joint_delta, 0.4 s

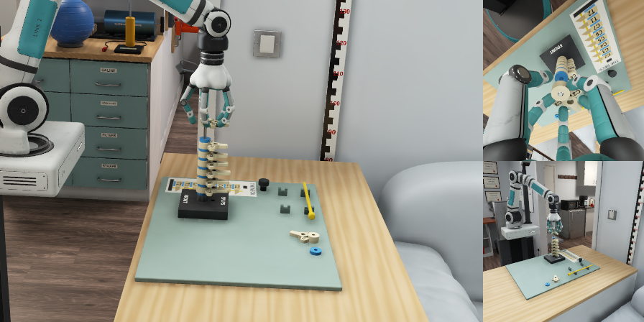R joints -23 9 110 0 61 20, 491 186 265, 0 0 -100, 100 6 0, 57, tips 0 -40 146, 21 -7 146, 21 28 145, -21 28 145, -21 -7 146. Torso joints 691. Base. Camera 529 -1547 802, 3 94 -35, 100 -1 6

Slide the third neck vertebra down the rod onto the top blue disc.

R500511509500480508502t500500500i494501497m501502500r499501500l506500498
